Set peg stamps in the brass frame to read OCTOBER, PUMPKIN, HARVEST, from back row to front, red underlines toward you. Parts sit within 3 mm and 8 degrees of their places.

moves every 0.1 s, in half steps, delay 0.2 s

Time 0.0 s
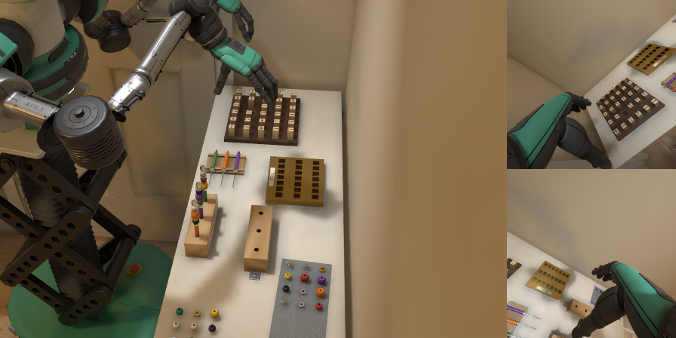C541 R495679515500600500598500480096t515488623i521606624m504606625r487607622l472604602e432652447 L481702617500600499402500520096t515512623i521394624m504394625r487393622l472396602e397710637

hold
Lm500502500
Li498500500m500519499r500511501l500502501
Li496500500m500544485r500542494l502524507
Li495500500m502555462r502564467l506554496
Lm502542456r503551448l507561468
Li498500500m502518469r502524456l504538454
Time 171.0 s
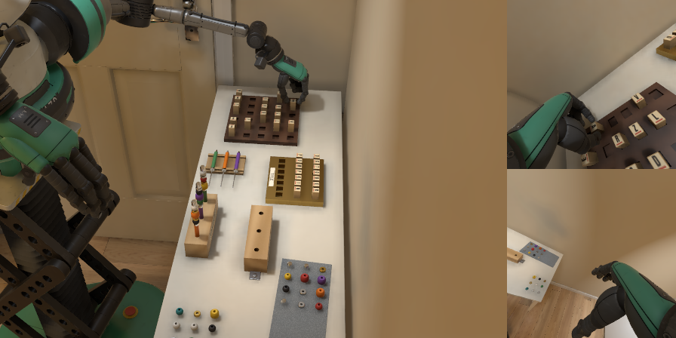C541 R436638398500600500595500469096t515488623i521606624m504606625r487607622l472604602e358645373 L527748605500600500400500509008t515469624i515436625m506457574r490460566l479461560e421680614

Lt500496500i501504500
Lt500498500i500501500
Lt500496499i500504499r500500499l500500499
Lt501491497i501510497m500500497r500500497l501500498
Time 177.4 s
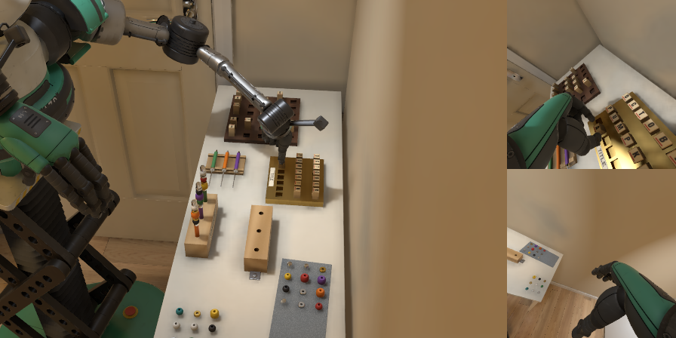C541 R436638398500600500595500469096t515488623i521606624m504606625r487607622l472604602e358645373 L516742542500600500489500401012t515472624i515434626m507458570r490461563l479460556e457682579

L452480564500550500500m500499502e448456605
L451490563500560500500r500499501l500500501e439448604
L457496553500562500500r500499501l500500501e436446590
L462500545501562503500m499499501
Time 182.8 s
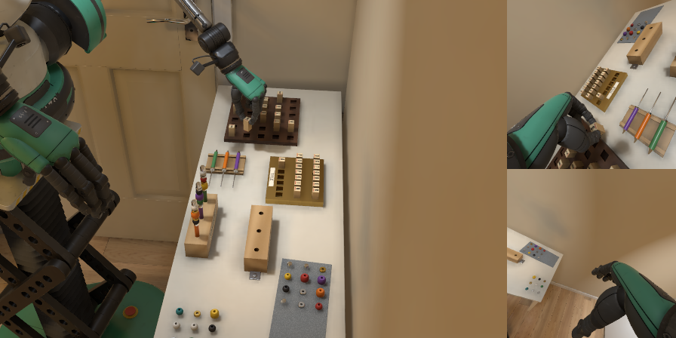C541 R436638398500600500595500469096t515488623i521606624m504606625r487607622l472604602e358645373 L497731558499600501421499561004t515467624i516442625m506455563r490459557l478459551e422644619

L532498435499568497500
L531500432499568497500
L535502425498564499500
L540504414500562500500
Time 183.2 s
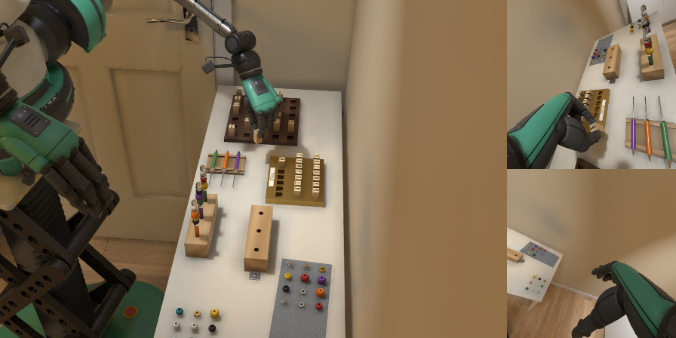C541 R436638398500600500595500469096t515488623i521606624m504606625r487607622l472604602e358645373 L503731545500600500457500590004t515467624i516442625m506455563r490457556l478459551e431666614

L543510409501556498500
L538520413501544498500
L528526433500528500500
L516526460500516500500
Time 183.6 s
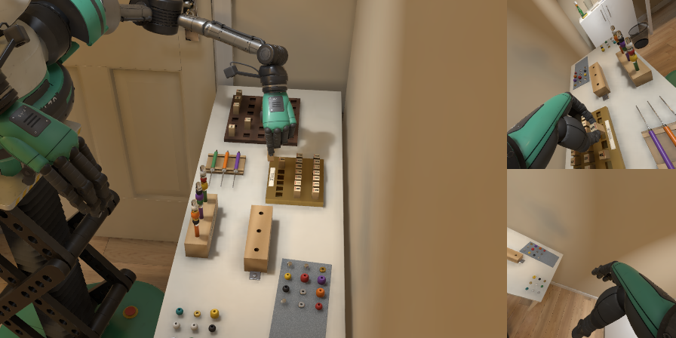C541 R436638398500600500595500469096t515488623i521606624m504606625r487607622l472604602e358645373 L511733527500600500498500600004t515467624i516442625m506455563r490457556l478459551e446683595

L505520484501508498500
hold
hold
hold
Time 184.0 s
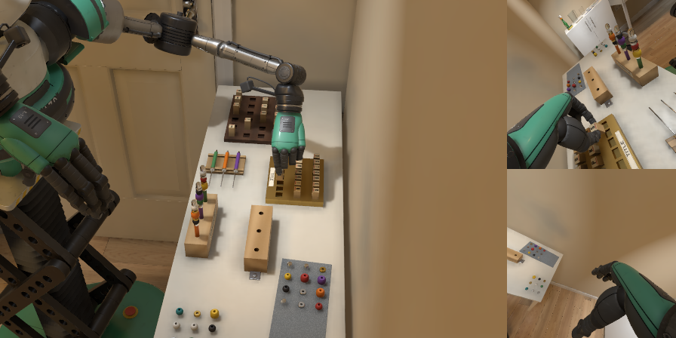C541 R436638398500600500595500469096t515488623i521606624m504606625r487607622l472604602e358645373 L514737520500600500509500600004t515467624i516442625m506455563r490457556l478459551e450686588

hold
L502510501
L502520501
L499528502
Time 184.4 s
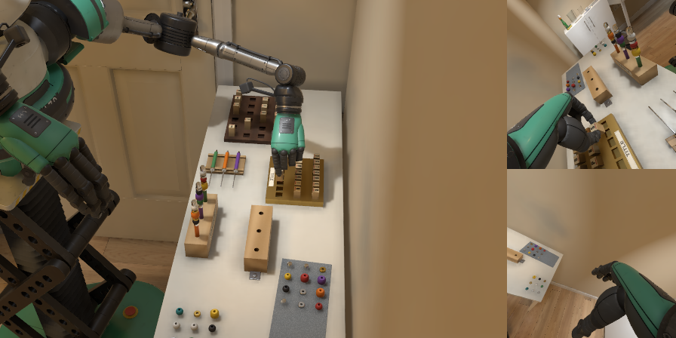C541 R436638398500600500595500469096t515488623i521606624m504606625r487607622l472604602e358645373 L515738520500600500509500600004t515467624i516442625m506455563r490457556l478459551e450686588

L500526500
L500524500t503483495i502514495e501502498
L500522500
L500518500500498500500
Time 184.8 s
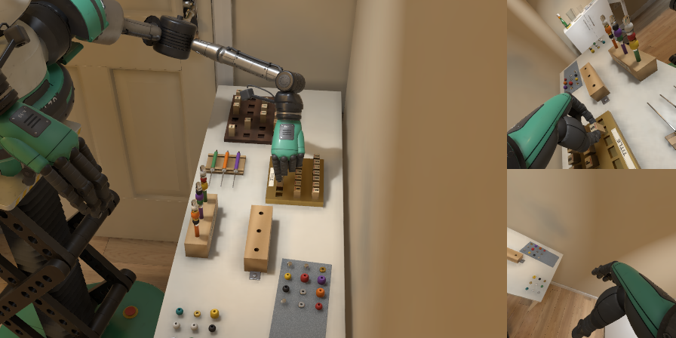C541 R436638398500600500595500469096t515488623i521606624m504606625r487607622l472604602e358645373 L515743520500600500509500600004t515467624i516442625m506455563r490457556l478459551e450687587

L498512499
L499506502
hold
L500500500
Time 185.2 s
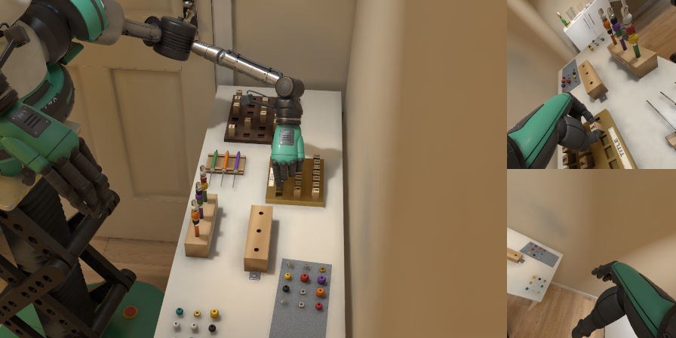C541 R436638398500600500595500469096t515488623i521606624m504606625r487607622l472604602e358645373 L515746520500600500508500600004t516467625i516441626m506455563r490457556l478459551e449688587

hold
Lt502488496i502512496
L500502500t501496499i501504499
L500506500t500501500i500499500
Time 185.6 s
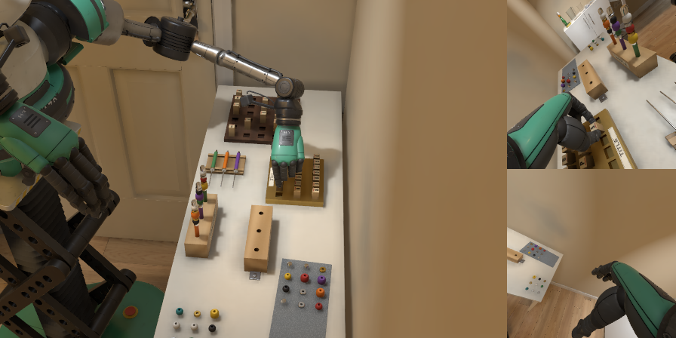C541 R436638398500600500595500469096t515488623i521606624m504606625r487607622l472604602e358645373 L515746520500600500508500600004t516467625i516441626m506455563r490457556l478459551e449688587

L500508500t500501500i500499500
L500506500t500502500i500498500
Lt500502500i499498500
Lt500505500i499495500m500500502r500501501l500501501
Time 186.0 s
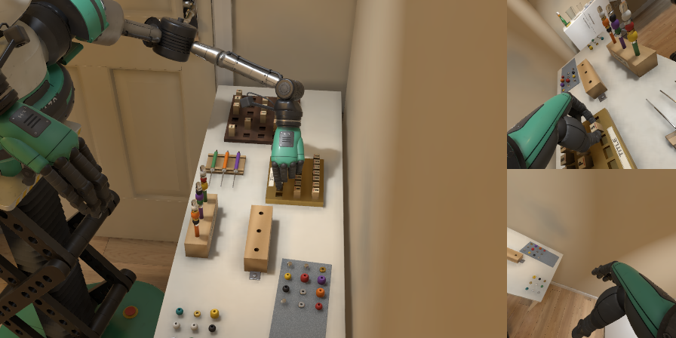C541 R436638398500600500595500469096t515488623i521606624m504606625r487607622l472604602e358645373 L515748520500600500508500600007t516469625i516439626m506455563r490457556l478459551e449688587

Lt499503500m500499504r500501502l501502503
L499496502t500501500m500501506r500502506l500502505
L499482502t500499500m500503506r500501504
L498466503m500501506l500500502
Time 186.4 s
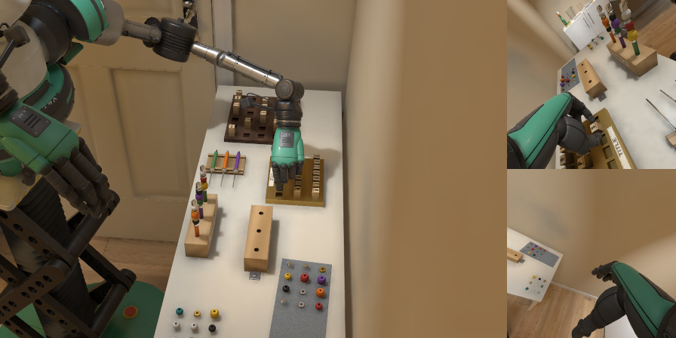C541 R436638398500600500595500469096t515488623i521606624m504606625r487607622l472604602e358645373 L515748520500600500508500600013t515473625i515434626m506455567r490459559l479461554e449688587

L495448518500494500500m500500505r500502503l501500502
L490444531500490500500r500502503
L492460528500492500500m500500502r500501503
Lr500500502l500500502
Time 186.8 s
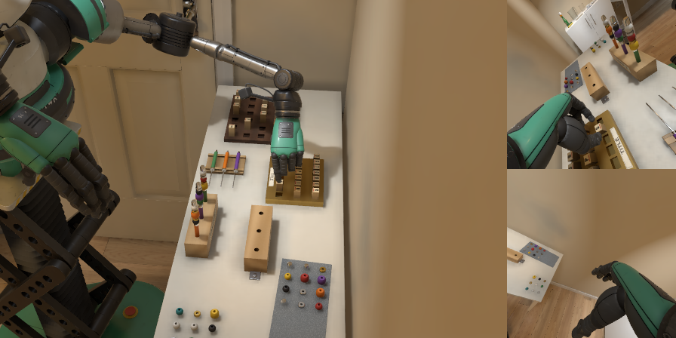C541 R436638398500600500595500469096t515488623i521606624m504606625r487607622l472604602e358645373 L514739523501600500504500600012t515472625i515434626m506457573r490461563l479461557e448685592

hold
L501500498r500499501l500500502
Lr500499501
Le495516492
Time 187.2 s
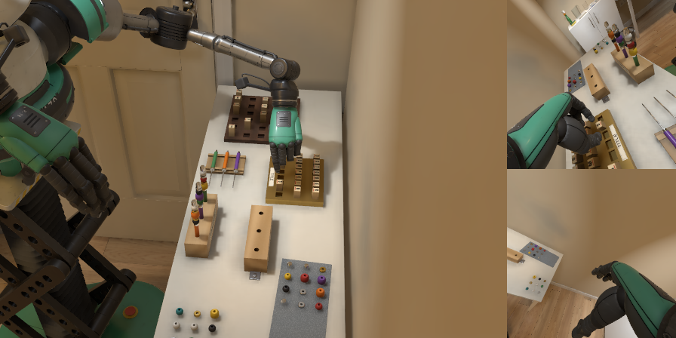C541 R436638398500600500595500469096t515488623i521606624m504606625r487607622l472604602e358645373 L513737525500600500503500600012t515472625i515434626m506457574r490461565l479461559e447684594

Le487536483
Le484548473
Le484552469
Le485552464
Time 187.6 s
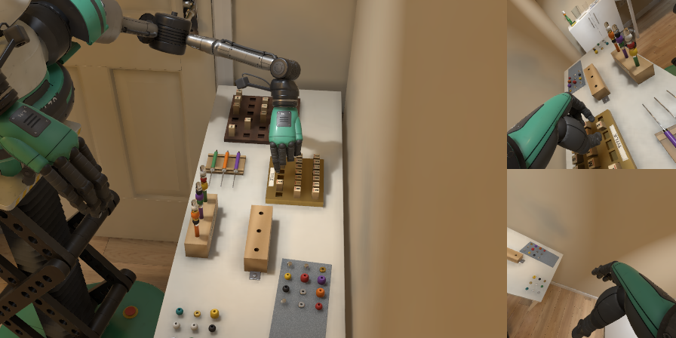C541 R436638398500600500595500469096t515488623i521606624m504606625r487607622l472604602e358645373 L513737525500600500503500600012t515472625i515434626m506457574r490460566l479461560e445690591

L499500502e484552457
Le485548453
L499500502e486544447
Le489542443
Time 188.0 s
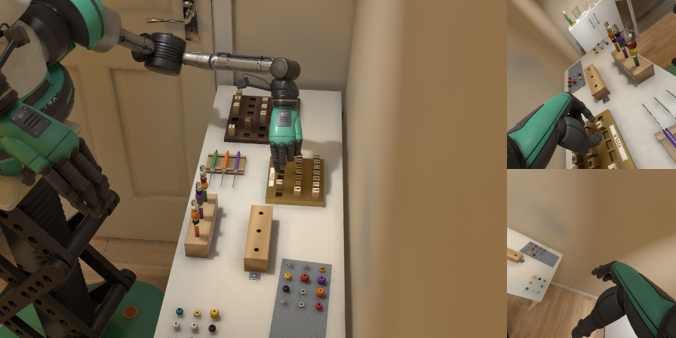C541 R436638398500600500595500469096t515488623i521606624m504606625r487607622l472604602e358645373 L513737525500600500503500600012t515472625i515434626m506457574r490460566l479461560e442700582

L500500500e491534447
L500502500e494518468
Le497504489
hold
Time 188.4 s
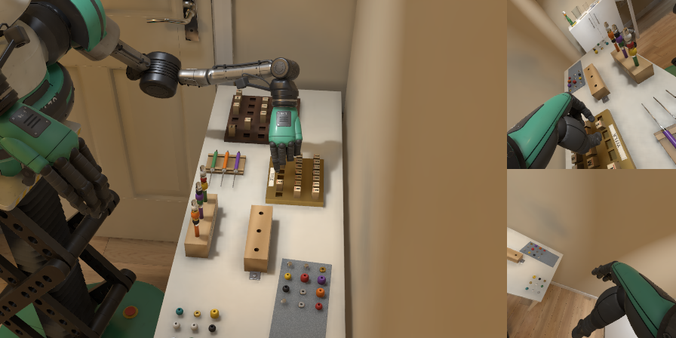C541 R436638398500600500595500469096t515488623i521606624m504606625r487607622l472604602e358645373 L513737525500600499503500600012t515472625i515434626m506457574r490460566l479461560e440707573

hold
hold
L496492514500496500500
L490486531500492500500
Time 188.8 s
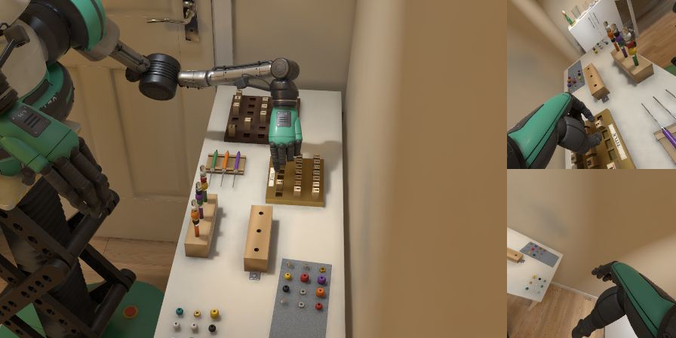C541 R436638398500600500595500469096t515488623i521606624m504606625r487607622l472604602e358645373 L513737525500600500503500600012t515472625i515434626m506457574r490460566l479461560e440707573

L480484565501484498500
L471488591501476498500
L469492598501468498500
L471496588501466498500
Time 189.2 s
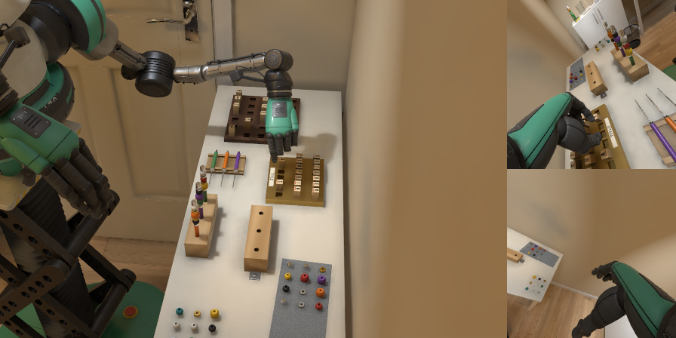C541 R436638398500600500595500469096t515488623i521606624m504606625r487607622l472604602e358645373 L510734537501600500493500600011t515472625i515434626m506457574r490460566l479461560e433708580

L477498573501464498500
L481500564501464498500
L483500558501464498500
L483500553501464498500e451514507
